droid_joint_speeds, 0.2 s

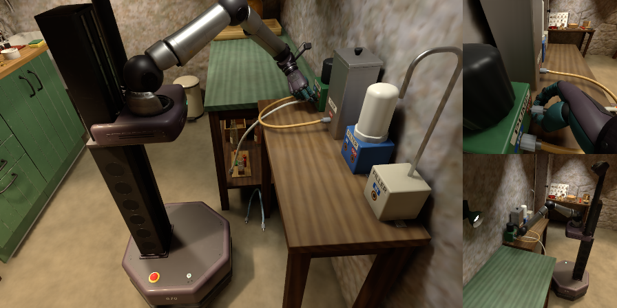R joints -31 69 13 61 115 -77 -1, 650 236 853, 59 -9 -80, -14 -99 1, 14, tips 15 34 124, 25 61 125, 8 64 125, -10 43 56, -22 42 51. Torso joints 681. Base. Camera 333 -790 1402, -3 78 -62, 100 -2 -7

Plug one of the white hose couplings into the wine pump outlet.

[0.00, 0.01, 0.00, -0.02, -0.01, 0.00, 0.01, 1.00, 0.000, 0.000, 0.000, 0.000, 0.000, 0.000, 0.000, 0.000, 0.000, 0.000, 0.000, 0.000, 0.000, 0.000, 0.000, 0.000, 0.000, 0.000, 0.00]
